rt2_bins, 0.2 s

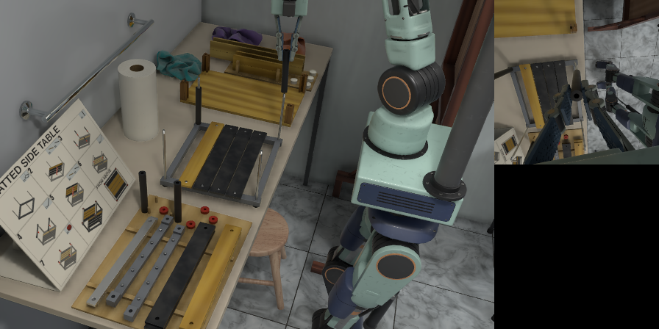R 356 -297 328, -5 0 -100, -98 -17 5, 18. Camera 135 1094 1049, 17 -76 -63, -96 -27 7

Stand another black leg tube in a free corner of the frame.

0 127 128 124 128 128 128 232
